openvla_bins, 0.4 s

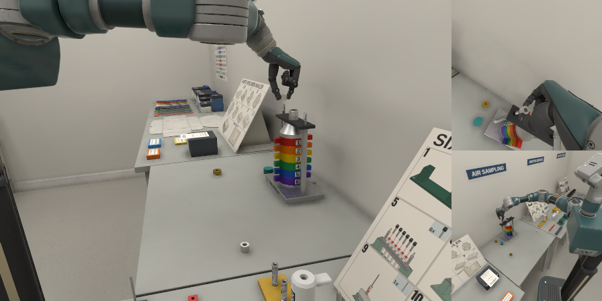R 169 -162 857, 5 95 31, 98 -11 16, 6, tips 16 31 124, 16 61 125, 7 44 67, -10 41 59, -21 41 53. Base. Camera 388, -5 -95 -31

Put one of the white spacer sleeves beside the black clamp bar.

129 135 131 128 128 128 0 128 128 128 128 128 128 128 128 128 128 128 128 128 128 129 128 128 128
